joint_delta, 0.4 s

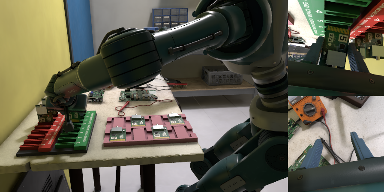R joints 59 54 -69 118 -150 79 74, 532 -242 841, 68 -12 -72, -19 -98 -2, 58. L joints 71 72 -93 94 131 -32 -73, 517 293 793, 46 -63 -63, 86 50 12, 49. Torso joints 299. Base. Camera -43 876 1116, 42 -84 -33, -90 -44 -2

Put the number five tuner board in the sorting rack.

L496499502499503500494490 B500500500
